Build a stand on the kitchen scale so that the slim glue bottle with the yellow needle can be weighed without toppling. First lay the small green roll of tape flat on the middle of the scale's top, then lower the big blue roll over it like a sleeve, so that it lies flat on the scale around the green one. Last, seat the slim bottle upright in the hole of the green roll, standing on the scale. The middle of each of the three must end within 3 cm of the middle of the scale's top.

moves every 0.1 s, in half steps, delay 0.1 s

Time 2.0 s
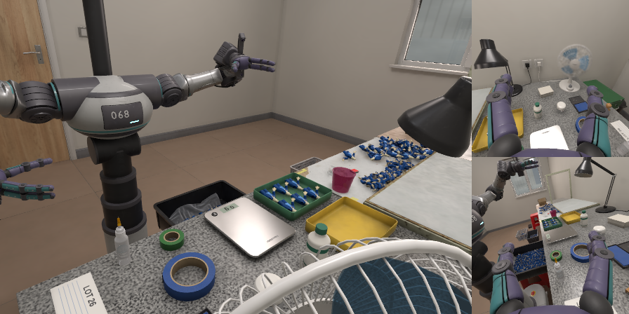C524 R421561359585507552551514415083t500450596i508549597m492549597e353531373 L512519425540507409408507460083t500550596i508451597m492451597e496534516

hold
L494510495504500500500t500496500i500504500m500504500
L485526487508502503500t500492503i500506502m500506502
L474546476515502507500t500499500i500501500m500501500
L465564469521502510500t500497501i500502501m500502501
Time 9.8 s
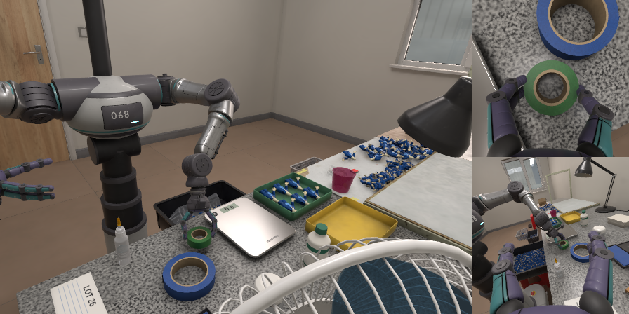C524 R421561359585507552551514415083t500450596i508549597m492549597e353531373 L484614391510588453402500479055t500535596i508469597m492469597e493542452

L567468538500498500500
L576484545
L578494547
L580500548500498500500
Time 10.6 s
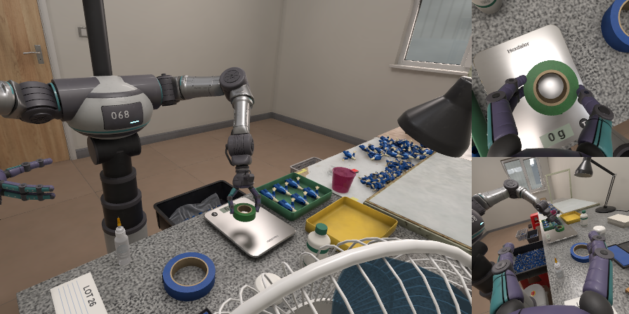C524 R421561359585507552551514415083t500450596i508549597m492549597e353531373 L514608408511588453403499477055t500535596i508469597m492469597e502538473

L511528507500498500500
L502516502
hold
hold
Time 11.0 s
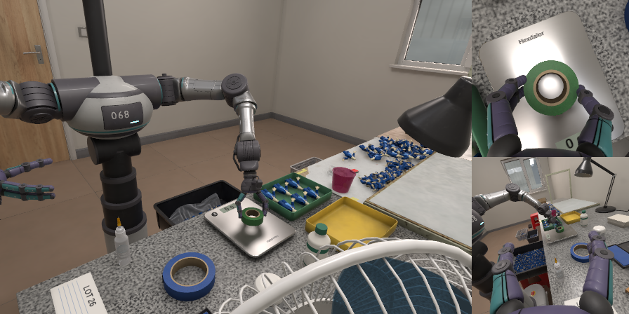C524 R421561359585507552551514415083t500450596i508549597m492549597e353531373 L518613411511588454403500476055t500535596i508469597m492469597e503542474

L500508498
L500516498502500500500
L500516498504500500500
L500512500
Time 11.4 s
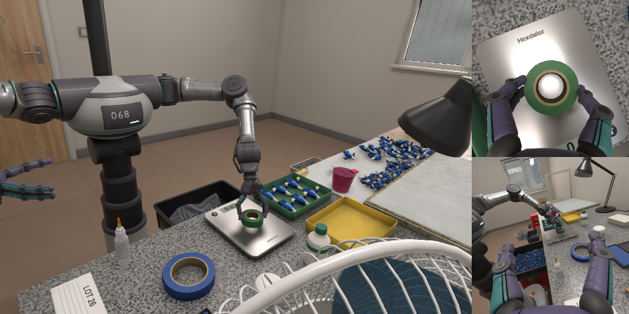C524 R421561359585507552551514415083t500450596i508549597m492549597e353531373 L518615410511588454403500476055t500535596i508469597m492469597e503543473

hold
L500502500
hold
hold
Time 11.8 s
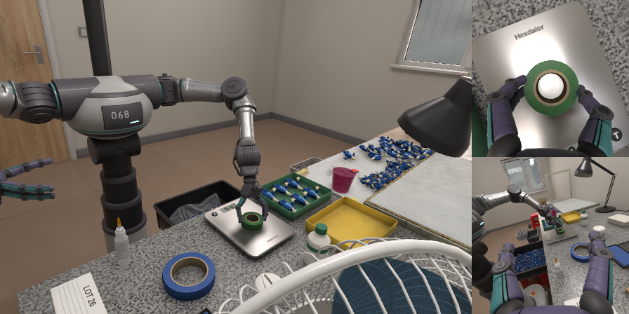C524 R421561359585507552551514415083t500450596i508549597m492549597e353531373 L518617410511589455403500476055t500535596i508469597m492469597e503544472

Lt500488499i500510499m500511499
L500498500500498500500t500496500i500504500m500504500
Lt500501500i500499500m500499500
hold
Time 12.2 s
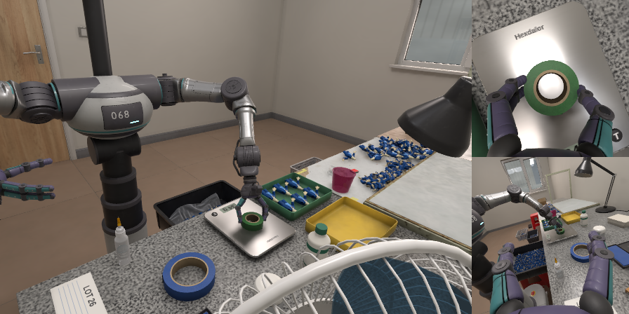C524 R421561359585507552551514415083t500450596i508549597m492549597e353531373 L518617410511589455403500475055t500536596i508469597m492469597e503544472

Li500499500m500499500
Lt500501500i500499500m500499500
Lt500503500i500497500m500497500
L500496502t500506500i500493500m500493500
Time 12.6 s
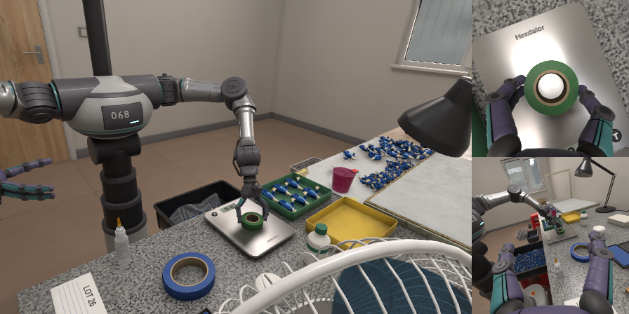C524 R421561359585507552551514415083t500450596i508549597m492549597e353531373 L518617410512589455403500475059t500537596i508467597m492467597e503544472

L497480508t500505500i500493500m500493500
L493460509498496500500t500502500
L484438503496486504500
L471430489493476507500t500499500
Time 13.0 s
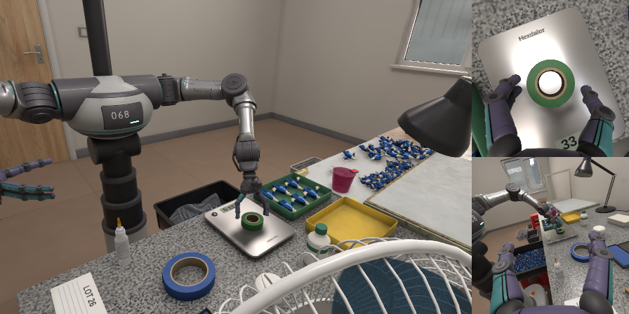C524 R421561359585507552551514415083t500450596i508549597m492549597e353531373 L517612411512588455403500474071t500543596i508460597m492460597e503540474

L455446462491472507500e490466483
L442466436493472507500
L437480426493472507500
L435484424493474507500
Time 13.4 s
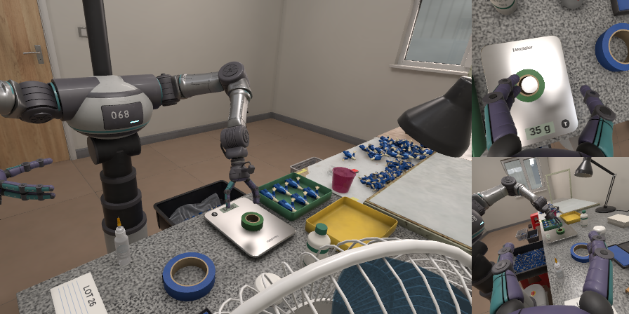C524 R421561359585507552551514415083t500450596i508549597m492549597e353531373 L508601404516587453410493456070t500542596i508459597m492460597e500532470

L435488422491474507500
L437492424491474507500
L441504426493474507500
L450514435493476507500
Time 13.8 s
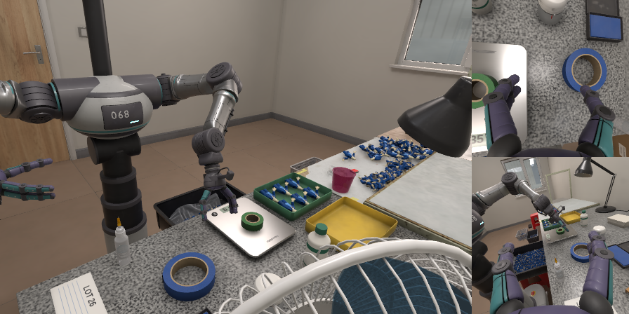C524 R421561359585507552551514415083t500450596i508549597m492549597e353531373 L494598387521585452421486440070t500542596i508459597m492460597e493533454

L470524457493480505500
L490530479496486504500
L501520494
L502506500498498500500
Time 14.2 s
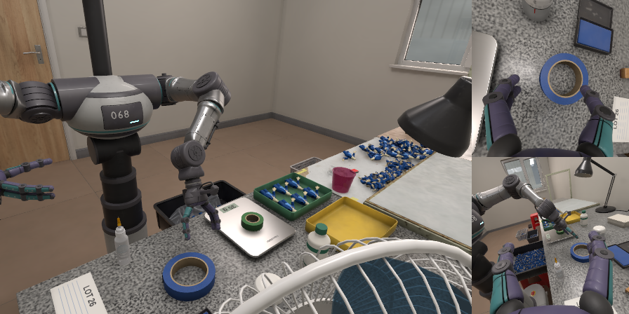C524 R421561359585507552551514415083t500450596i508549597m492549597e353531373 L487603377525584452432480429070t500542596i508459597m492460597e486539444

hold
hold
L500508498t500498500i500502500m500502500
L502518498t500494500i500505500m500505500
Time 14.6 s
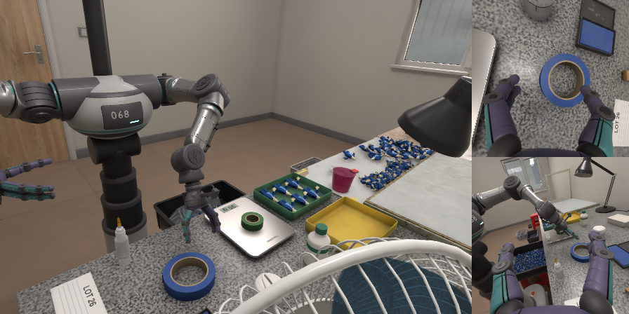C524 R421561359585507552551514415083t500450596i508549597m492549597e353531373 L487604376525584452433479429070t500542596i508459597m492460597e486539444

L504526498t500491500i500508500m500508500
L504532496t500489500i500510500m500510500
L505536494i500511500m500511500
L505538492t500494500i500512500m500512500
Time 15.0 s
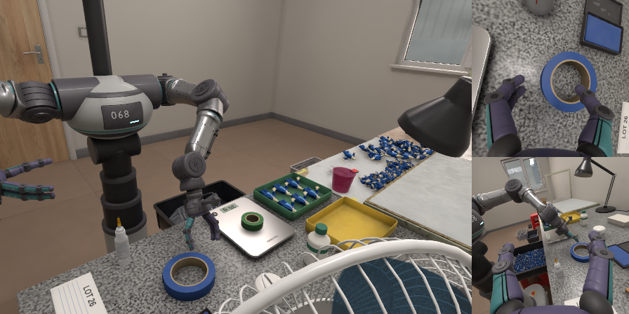C524 R421561359585507552551514415083t500450596i508549597m492549597e353531373 L488609376525584452433479429055t500533596i508467597m492467597e485543443

L505534494t500495500i500507500m500507500
L502528496t500495500i500505500m500505500
L502522496t500494500i500504500m500504500
L502516496t500501500i500505500m500505500
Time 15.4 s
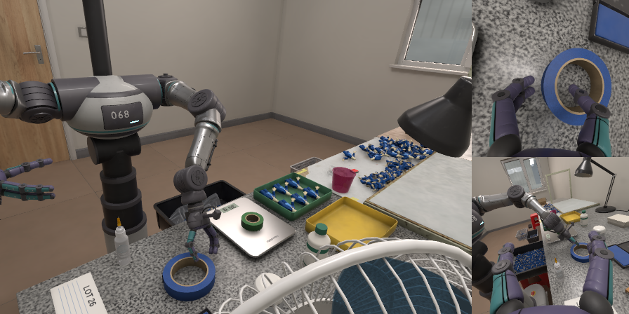C524 R421561359585507552551514415083t500450596i508549597m492549597e353531373 L489617374525584452433479429038t500527596i508477597m492477597e483550441

L502514496t500495499i500508499m500508499
L500512498t500497500i500501500m500501500
L500506500t500495499i500502499m500502499
L500502500t500499500i500497500m500497500
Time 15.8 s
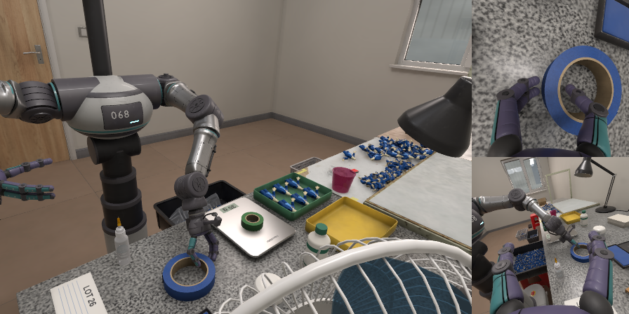C524 R421561359585507552551514415083t500450596i508549597m492549597e353531373 L489620374525584452433479429028t500522596i508483596m492483596e481553440

hold
hold
Lt500499500i500501500m500501500
Lt500496500i500504500m500504500
hold
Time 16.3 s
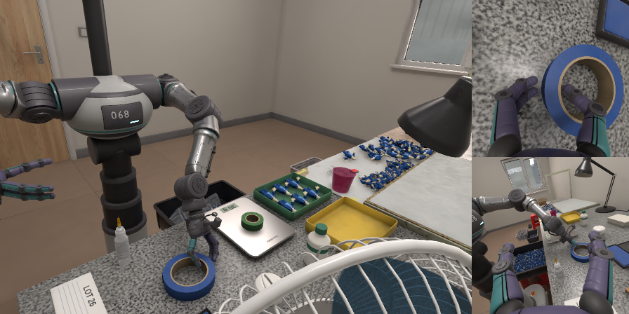C524 R421561359585507552551514415083t500450596i508549597m492549597e353531373 L489621374525584452433479429028t500521596i508481596m492481596e481553440

Lt500496500i500504500m500504500
Lt500496500i500504500m500504500
Lt500496500i500504500m500504500
Lt500496500i500504500m500504500
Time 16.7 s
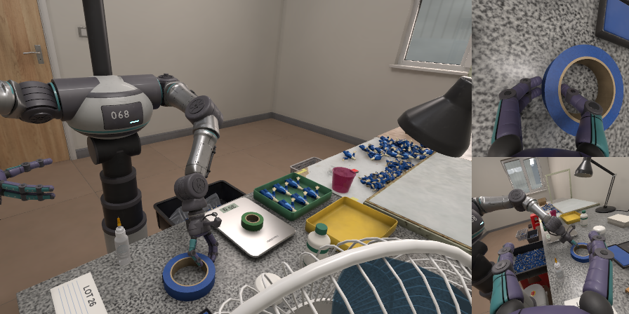C524 R421561359585507552551514415083t500450596i508549597m492549597e353531373 L489621374525584452433479429018t500516596i508486596m492486596e481553440

Lt500496500i500504500m500504500
Lt500501500i500504500m500504500
Li500504500m500499500
Lt500497499i500501499m500502499
Lt500489496i500504498m500506498
Lt500484494i500509496m500511496
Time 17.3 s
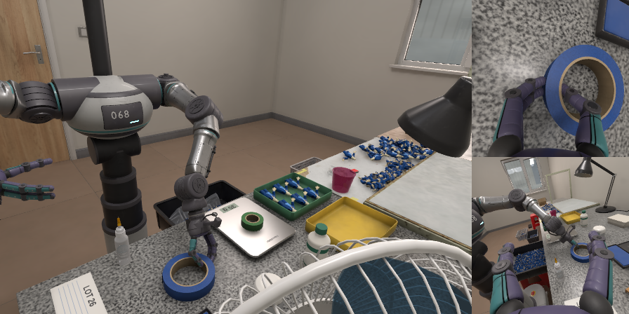C524 R421561359585507552551514415083t500450596i508549597m492549597e353531373 L489621374525584452433479429014t500515596i508490597m492488597e481553440

Li500511496
L500496500m500511496
L500478500m500512495
L500458502
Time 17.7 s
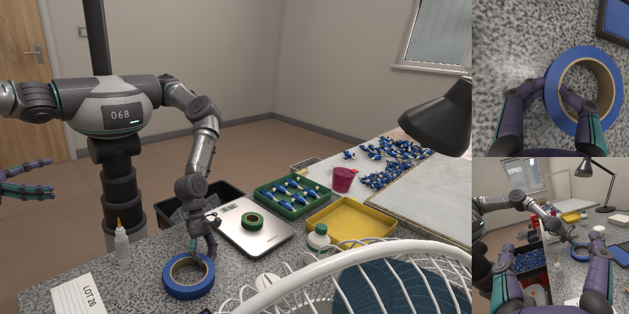C524 R421561359585507552551514415083t500450596i508549597m492549597e353531373 L489621374525584452433479429011t500512596i508490596m492489596e481553440

L505434509500498500500t500486493
L516420522500496500500t500485493i500511495m500512495
L534436545500494500500
L550460569500494500500
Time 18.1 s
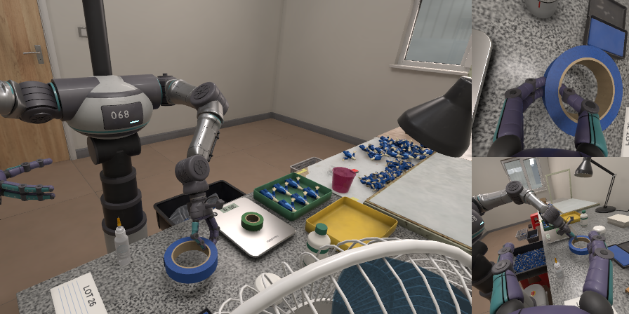C524 R421561358585507552551514415083t500450596i508549597m492549597e353531373 L491608376526584452434480428011t500512596i508491596m492489596e485543443

L559478580500496500500
L563488584500496500500
L564496586500494502500
L564500586
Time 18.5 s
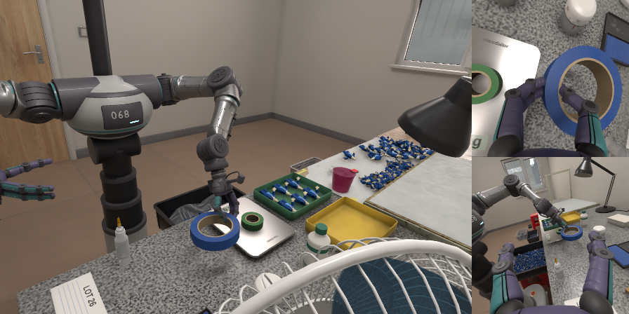C524 R421561359585507552551514415083t500450596i508549597m492549597e353531373 L503602392528584453437480425011t500513596i508491596m492489596e496534458

L565504584500496500500
L563506582500496500500e523508576
L557514578500496500500
L548522567500496500500
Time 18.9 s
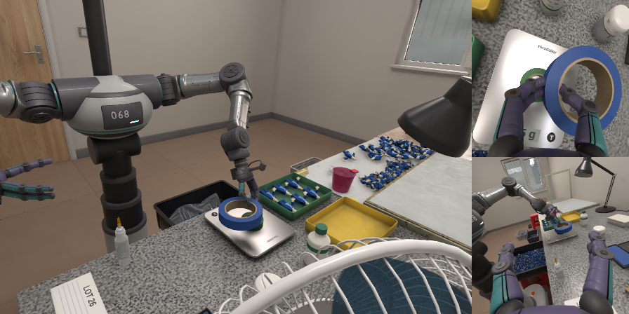C524 R421561359585507552551514415083t500450596i508549597m492549597e353531373 L518602411529584454440479423011t500513596i508491596m492489596e502534475

L530528541500496500500
L512530517
L504520504500498500500
hold
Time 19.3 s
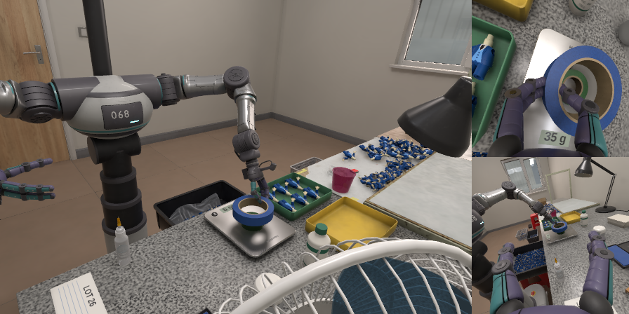C524 R421561359585507552551514415083t500450596i508549597m492549597e353531373 L525608420530584455441479422011t500513596i508491596m492489596e504538482

hold
hold
L500510500500500504500
L502520500499500508500
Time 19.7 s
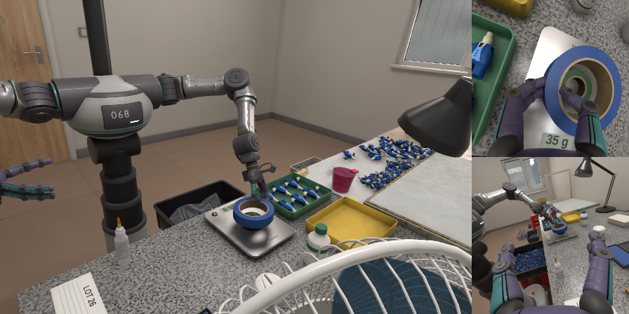C524 R421561359585507552551514415083t500450596i508549597m492549597e353531373 L525609420531584455442479421011t500513596i508491596m492489596e504538482

L502522500
L500522500
L500518500
L500514500
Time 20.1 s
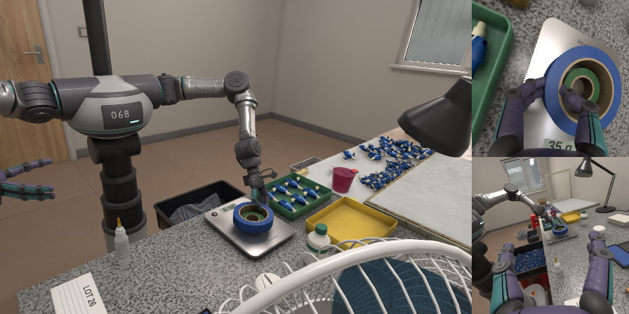C524 R421561359585507552551514415083t500450596i508549597m492549597e353531373 L525614420528585455443477421011t500513596i508491596m492489596e504541480

L500508500i500510496m500513494
hold
hold
Lt500488495i500507498m500509497
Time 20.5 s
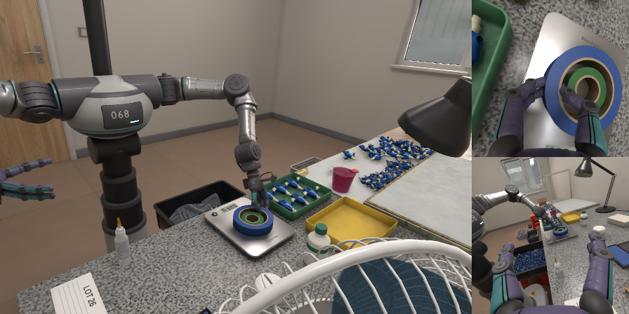C524 R421561359585507552551514415083t500450596i508549597m492549597e353531373 L525616420528585455443477421010t500513596i508491596m492490596e504542480

L500498500500498500500t500496498i500503499m500503499
Lt500501500i500499500m500499500
hold
Lt500501500i500499500m500499500
